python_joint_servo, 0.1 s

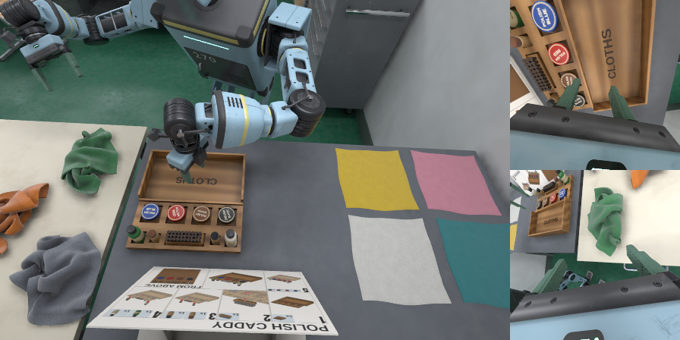R joints 52 64 10 112 101 -92 0, 465 -376 204, 36 59 -73, 56 -76 -34, 110. L joints 121 30 -80 87 89 -100 -38, 569 160 144, 1 0 -100, -100 8 -1, 53. Torso joints 360. Base. Camera 879 449 770, -52 -18 -84, -38 92 4
right.servo_j([0.903, 1.109, 0.183, 1.954, 1.770, -1.614, 0.002])
right.gripper.move(0.110)
left.servo_j([2.107, 0.530, -1.396, 1.514, 1.555, -1.747, -0.666])
left.gripper.move(0.053)
torso.move(0.360)
base.move(0.000, 0.000, 0.000)

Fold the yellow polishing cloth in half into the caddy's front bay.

right.servo_j([1.056, 1.047, 0.021, 1.914, 1.767, -1.603, -0.039])
